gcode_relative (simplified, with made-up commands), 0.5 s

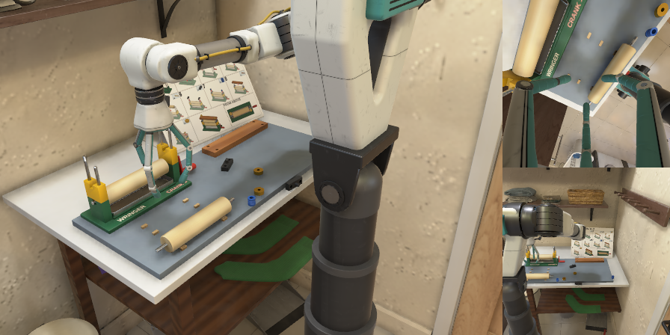R 450 44 144, -1 0 -100, -100 -1 1, 71, tips 0 -42 200, 37 21 199, -36 21 200. Base. Camera -306 624 706, 56 -67 -49, -77 -63 -3

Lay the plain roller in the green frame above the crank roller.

G91 G1 X-57.4 Y-27.7 Z-50.1 A0.2 B-0.9 C0.0 S71.8
